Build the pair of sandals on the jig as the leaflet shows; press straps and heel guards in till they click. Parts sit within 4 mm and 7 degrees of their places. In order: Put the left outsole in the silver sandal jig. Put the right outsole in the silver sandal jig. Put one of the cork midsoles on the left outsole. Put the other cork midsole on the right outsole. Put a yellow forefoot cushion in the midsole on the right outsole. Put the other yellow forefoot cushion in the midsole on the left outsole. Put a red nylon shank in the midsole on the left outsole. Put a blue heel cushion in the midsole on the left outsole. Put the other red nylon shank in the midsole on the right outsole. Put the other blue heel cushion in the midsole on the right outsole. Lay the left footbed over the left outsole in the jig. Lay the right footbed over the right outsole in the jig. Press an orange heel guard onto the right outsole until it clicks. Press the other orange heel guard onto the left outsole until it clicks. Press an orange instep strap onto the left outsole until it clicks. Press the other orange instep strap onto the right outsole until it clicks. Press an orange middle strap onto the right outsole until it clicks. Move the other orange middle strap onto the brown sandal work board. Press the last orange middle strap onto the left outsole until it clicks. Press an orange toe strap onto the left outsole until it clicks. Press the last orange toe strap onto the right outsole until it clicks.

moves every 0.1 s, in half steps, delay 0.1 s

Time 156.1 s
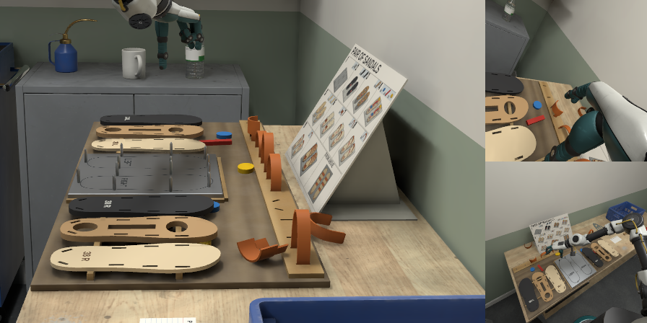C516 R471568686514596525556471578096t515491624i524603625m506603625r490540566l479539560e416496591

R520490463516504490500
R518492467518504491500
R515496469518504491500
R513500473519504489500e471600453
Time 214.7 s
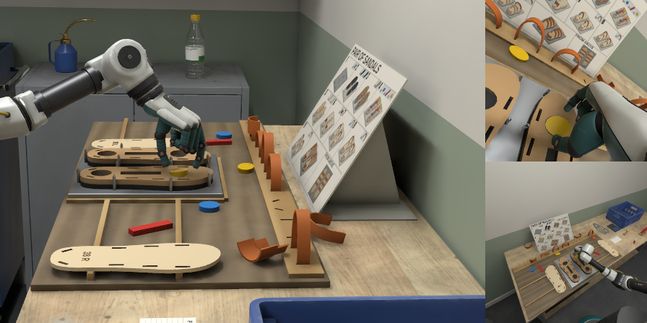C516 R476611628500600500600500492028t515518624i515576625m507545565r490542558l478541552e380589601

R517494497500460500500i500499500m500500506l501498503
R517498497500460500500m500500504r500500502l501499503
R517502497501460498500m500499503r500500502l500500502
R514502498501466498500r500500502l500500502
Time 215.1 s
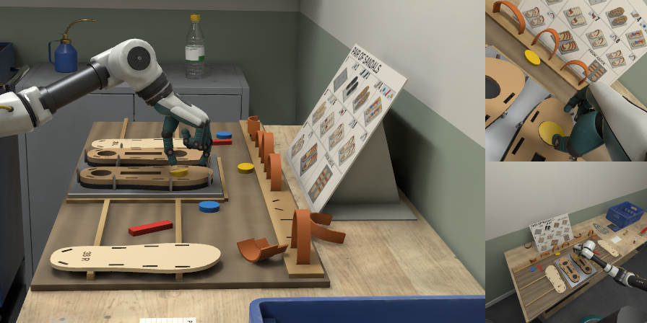C516 R480611627500600499598500518026t515518624i515575625m507544572r490541562l479538556e384586596

R510500498501476498500r500500502
R503498499500486500500r500500502l500500502
Rr500500502
R497496501
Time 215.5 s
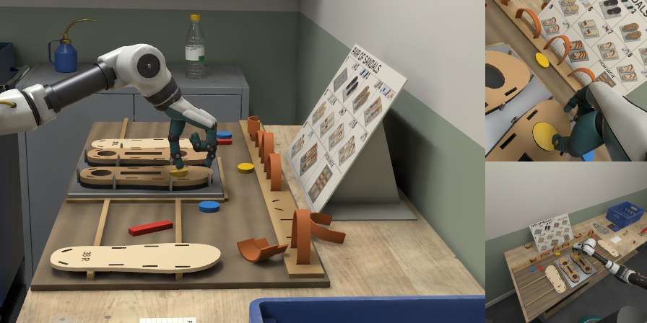C516 R482612627501600500594499535026t515518624i515575625m507543574r490541564l479538558e386583593

Rr500499501
hold
R497498501
R497502501502502501500
R497504501
R497504501
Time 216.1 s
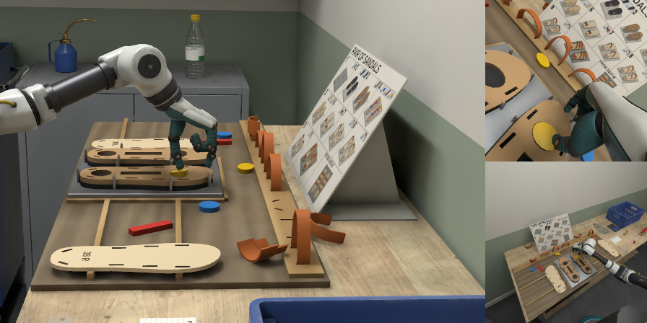C516 R482612627501600500594500535026t515518624i515575625m507543574r490540566l478538559e386583593

R497502501
R496500503
R496500503
hold
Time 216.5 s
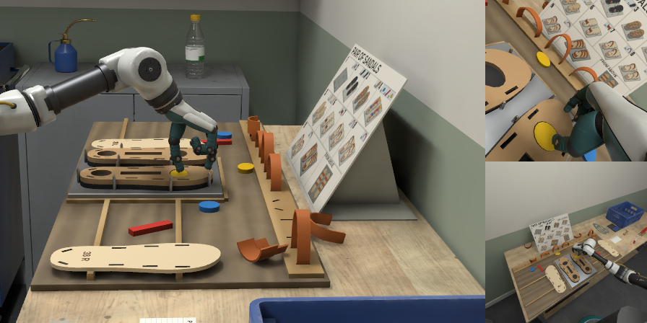C516 R482613627500600500594500535026t515518624i515575625m507543574r490540566l478538559e386583593

R497500501
hold
R497496501
R497488501
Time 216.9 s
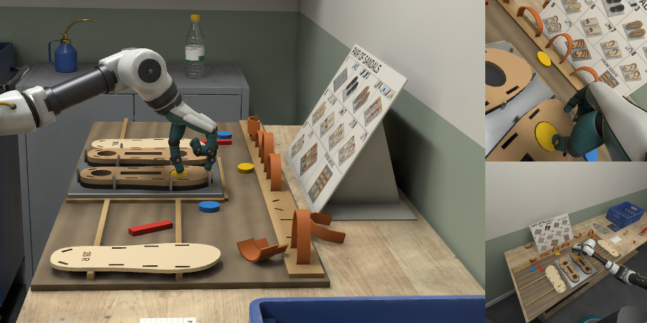C516 R482614627500600500594500535026t515518624i515575625m507543574r490540566l478538559e385583593

R497478501
R497470501
R497472501
hold
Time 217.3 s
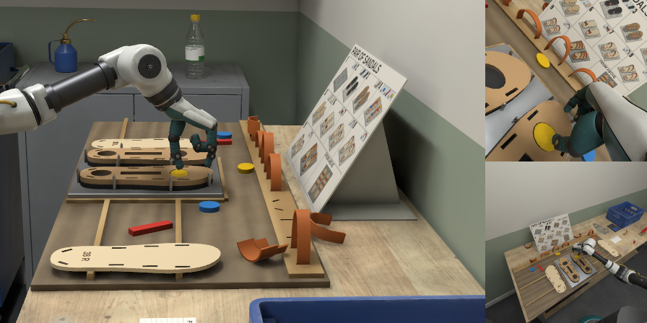C516 R482611627500600500594500535026t515518624i515575625m507543574r490540566l478538559e386583593

hold
R497496501
hold
R497494501
R497488501501506503500
R498482499500512504500
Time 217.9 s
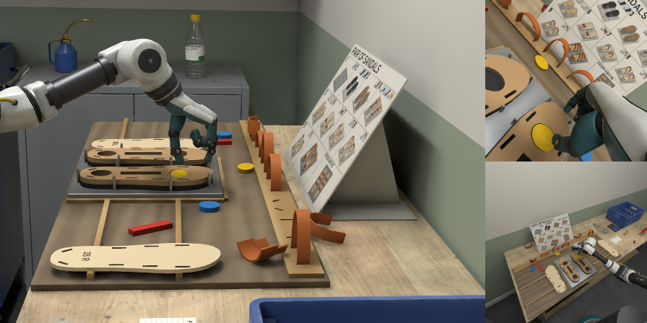C516 R482609627500600500594500535026t515518624i515575625m507543574r490540566l478538559e387582593

R498478499501516507500
R497478496501518507500
R498470495501524507500
R498466495502528510500
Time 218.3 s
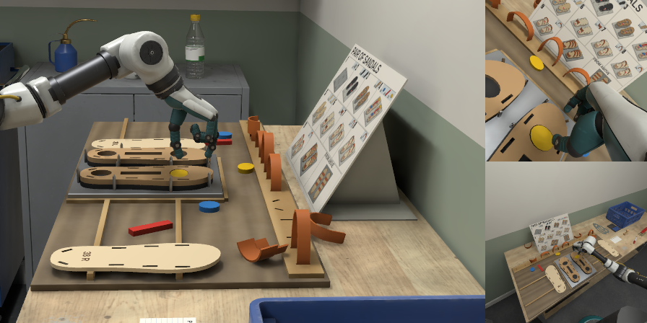C516 R482606627496600501597503526026t515518624i515575625m507543574r490540566l478538559e388581595

R498462495501530512500
R498464495501530512500
R498468495500524509500
R497476496501518507500
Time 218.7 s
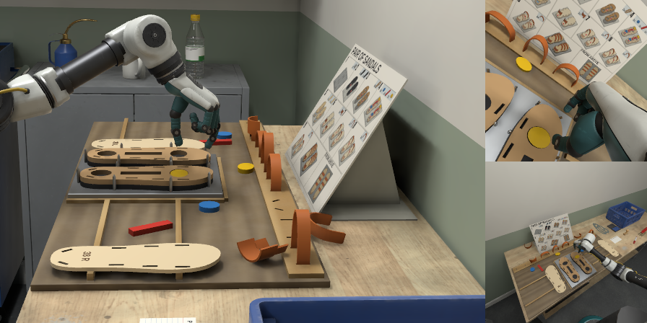C516 R482600626490599504599510507026t515518624i515575625m507543574r490540566l478538559e392579598

R498484499501510503500
hold
hold
hold
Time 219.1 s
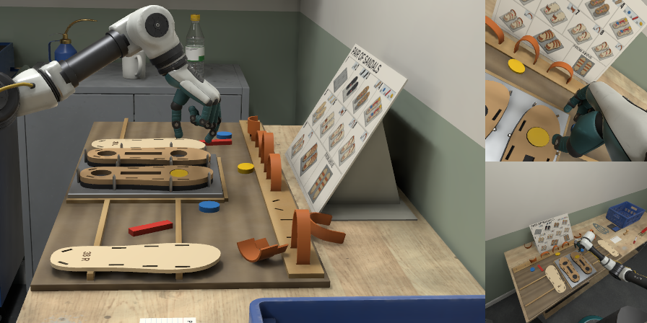C516 R482597625487599505599513499026t515518624i515575625m507543574r490540566l478538559e393578600

Rt500499500i500502500m500500501
Rt500493501i501509502m499501512
Rt500482501i504518502m498514535
Rt500474499i507525499m499537546
Rt500476498m501558537
Ri505513497m502549517
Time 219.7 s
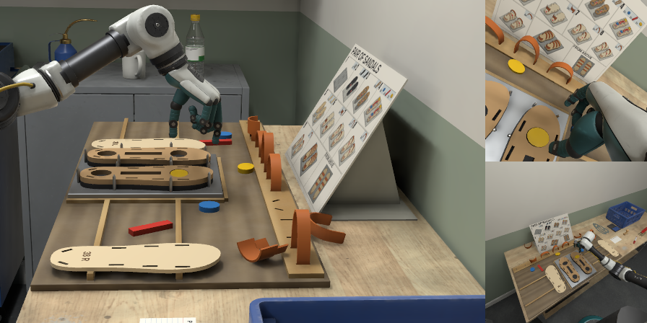C516 R482597625488599505599513499057t515502626i519593627m505555608r490540566l478538559e393578600

Rm501529503
Rm500511499
hold
hold
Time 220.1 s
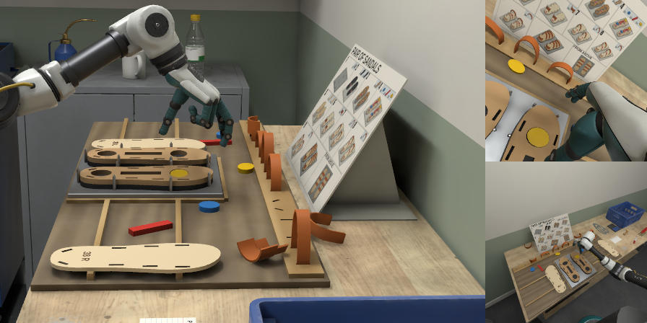C516 R482597625488599505599513499096t515488623i524606624m506605625r490540566l478538559e393578600

hold
B503502499
B509505496
B516509493
B523513491
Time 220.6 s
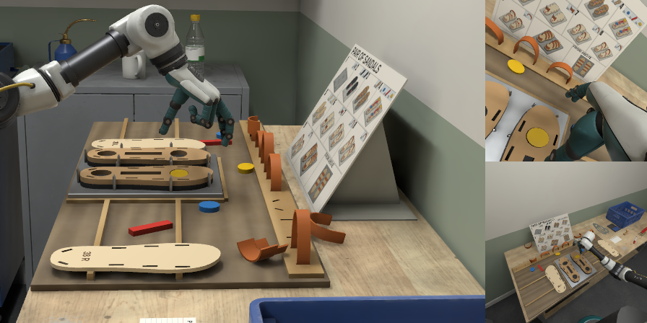C516 R483597625488599505599512498096t515488623i524606624m506606625r490540566l478538559e394578602

B530518489
R502500505 B536521486
B541523484
B544525483
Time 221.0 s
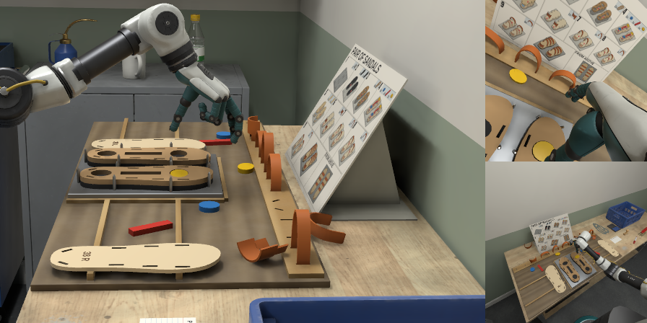C516 R488597632488599506599512495096t515488623i524606624m506606625r490540566l478538559e398578611

B547527481
B549528480
B550528480
B548527481
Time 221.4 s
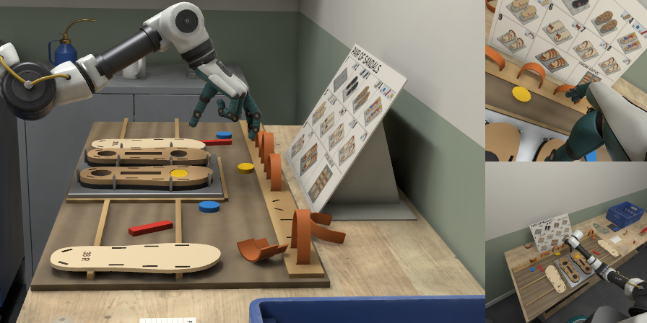C516 R497597642488599506599512490096t515488623i524606624m506606625r490540566l478538559e406578625

B546526482
B543524483
R495494497500500500500 B540523484
B535520486
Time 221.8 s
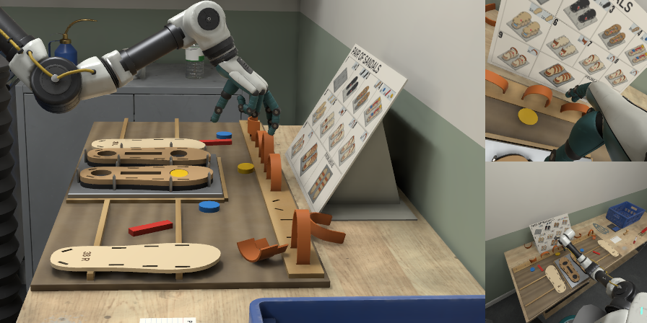C516 R507598652488599507598513485096t515488623i524606624m506606625r490540566l478538559e415578640

B529517489
B522512492
B515509494
B508505496
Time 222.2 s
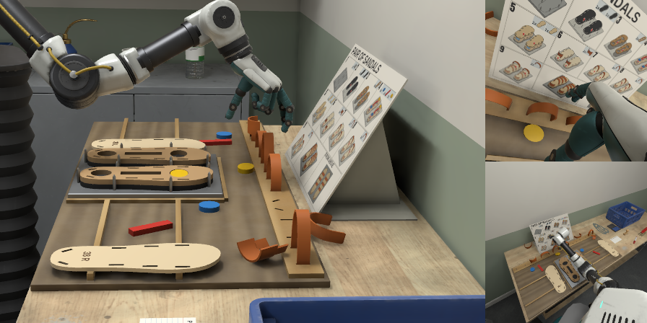C516 R514598658488599507597513481096t515488623i524606624m506606625r490540566l478538559e421578649

hold
hold
hold
hold
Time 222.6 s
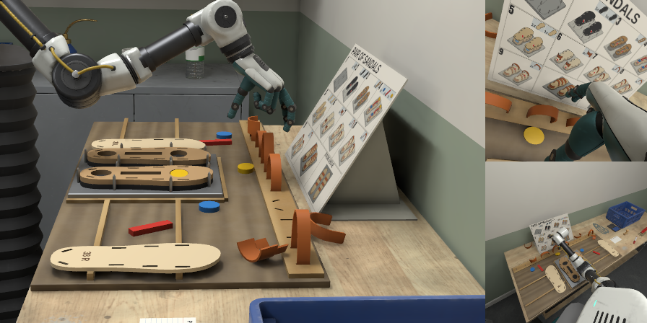C516 R514597658488599507597513481096t515488623i524606624m506606625r490540566l478538559e422578650

hold
hold
hold
hold
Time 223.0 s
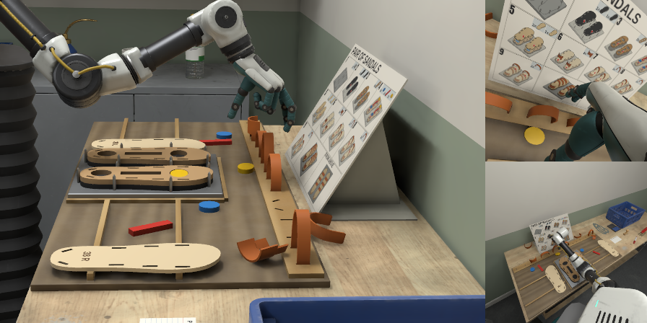C516 R514598659488599507597513481096t515488623i524606624m506606625r490540566l478538559e422578651

hold
R497496501
hold
hold
